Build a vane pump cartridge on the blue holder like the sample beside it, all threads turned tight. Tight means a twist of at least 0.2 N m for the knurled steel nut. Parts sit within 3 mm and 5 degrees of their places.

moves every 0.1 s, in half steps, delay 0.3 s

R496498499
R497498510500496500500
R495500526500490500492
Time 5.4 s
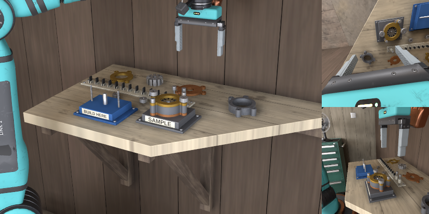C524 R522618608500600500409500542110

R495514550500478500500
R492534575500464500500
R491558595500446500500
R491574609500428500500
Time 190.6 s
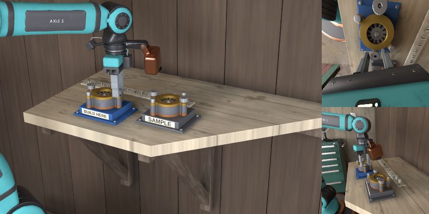C524 R462655624500600499512501599035

R499498498500362500500
R499498498502362501500
R501498498502362501500
R501498498502362501500
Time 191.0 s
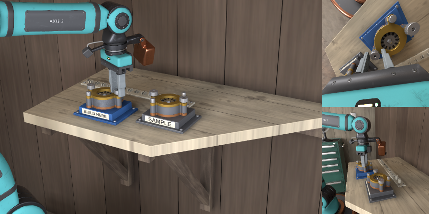C524 R462654623500600499437501577035

R501498498500360500500
R498498499500360500500
R498498499500362500500
R499498498500362500500
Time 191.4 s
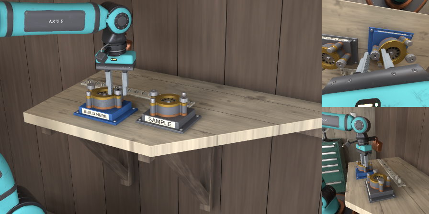C524 R462654623500600500400500507035

R501498498500370500500
R501498498500406500500
hold
hold
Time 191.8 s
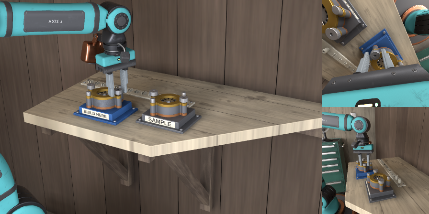C524 R462654623501600500426500433035

hold
hold
R499498498500500500478
hold
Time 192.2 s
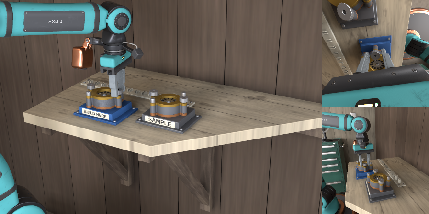C524 R462654623501600500459501409035

hold
hold
R499500498500508500500
R499500498500546500500
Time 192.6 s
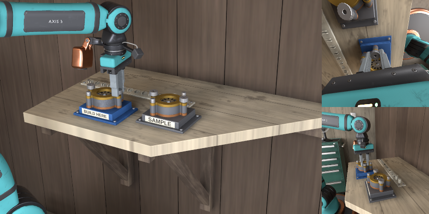C524 R462654623500600500459500409024

R499500498500590500500
R499498498500624500500
R499498498500638500500
R499498498500642500500
R499498498500644500500
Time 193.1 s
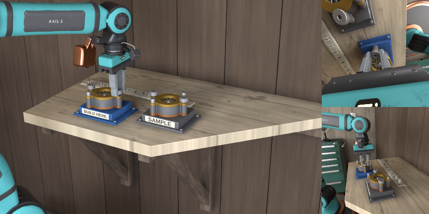C524 R462654623500600500441500419024

R499498498500644500500
R499498498500642500500
R497498497500642500500
R497498497500642500500
